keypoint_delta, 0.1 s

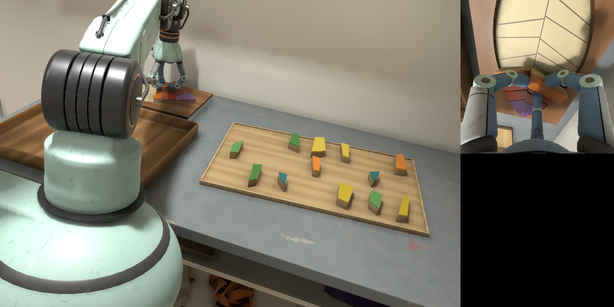R -153 551 1289, -6 100 -7, 60 9 80, 27, tips 0 -22 132, 19 10 132, -18 10 133. Base. Camera 600, 5 51 86, 100 -10 0

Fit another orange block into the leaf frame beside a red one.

R499505500509501511491499487t500501500i495499497m505500498 B500500500
